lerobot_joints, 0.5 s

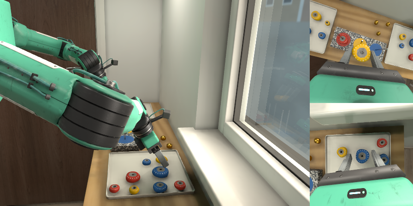R joints 70 45 -99 109 -143 66 84, 601 -203 72, 49 -3 -87, -7 -100 -1, 63. L joints 66 50 -84 130 41 -81 -104, 516 170 178, 50 -6 -86, -11 -99 1, 57. Torso joints 696. Base. Camera 304 -922 516, 33 89 -30, 94 -34 2
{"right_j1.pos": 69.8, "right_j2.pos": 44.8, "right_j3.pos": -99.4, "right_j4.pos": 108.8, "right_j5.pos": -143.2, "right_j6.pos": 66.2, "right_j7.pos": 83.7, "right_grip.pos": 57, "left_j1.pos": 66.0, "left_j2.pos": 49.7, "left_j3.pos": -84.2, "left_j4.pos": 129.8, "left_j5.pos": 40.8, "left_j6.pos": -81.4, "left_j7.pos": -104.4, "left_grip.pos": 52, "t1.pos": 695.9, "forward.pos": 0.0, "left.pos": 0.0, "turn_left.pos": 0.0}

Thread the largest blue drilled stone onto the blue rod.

{"right_j1.pos": 68.9, "right_j2.pos": 44.3, "right_j3.pos": -99.5, "right_j4.pos": 108.0, "right_j5.pos": -144.1, "right_j6.pos": 65.6, "right_j7.pos": 84.0, "right_grip.pos": 57, "left_j1.pos": 66.6, "left_j2.pos": 48.1, "left_j3.pos": -83.8, "left_j4.pos": 125.1, "left_j5.pos": 42.0, "left_j6.pos": -79.4, "left_j7.pos": -107.0, "left_grip.pos": 45, "t1.pos": 695.9, "forward.pos": 0.0, "left.pos": 0.1, "turn_left.pos": 0.0}
